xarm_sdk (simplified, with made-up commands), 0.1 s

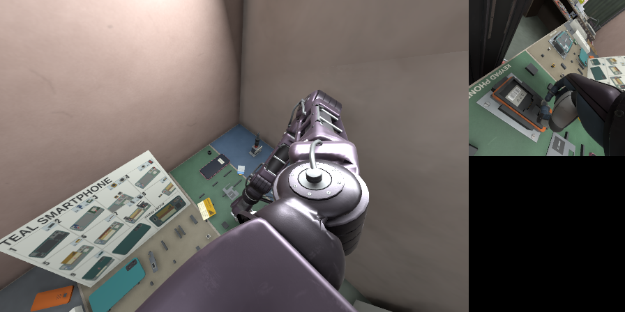R 192 -182 46, 7 -11 -99, 1 99 -11, 4, tips 15 27 91, 16 49 92, 6 37 54, -8 35 49, -18 34 44. Base. Camera 102 -52 707, 40 -38 -84, -69 -72 0
arm.set_servo_cartesian([191.7, -182.4, 45.9, -173.6, 4.0, 179.7])
arm.set_gripper_position(41)
arm.move_thumb(14.9, 26.7, 90.8)
arm.move_index(15.7, 49.1, 91.5)
arm.move_middle(5.6, 37.2, 54.0)
arm.move_ring(-8.4, 34.9, 48.6)
arm.move_little(-18.4, 34.2, 43.7)
base.move(0.0, 0.0, 0.0)

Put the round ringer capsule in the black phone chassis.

arm.set_servo_cartesian([193.8, -191.3, 37.6, -172.6, 2.4, 179.5])
arm.set_gripper_position(0)
arm.move_thumb(15.9, 31.6, 87.8)
arm.move_index(15.5, 46.4, 89.6)
arm.move_middle(5.6, 37.3, 53.9)
arm.move_ring(-8.4, 35.9, 47.6)
arm.move_little(-17.9, 34.3, 44.4)
base.move(0.1, -0.1, 0.0)
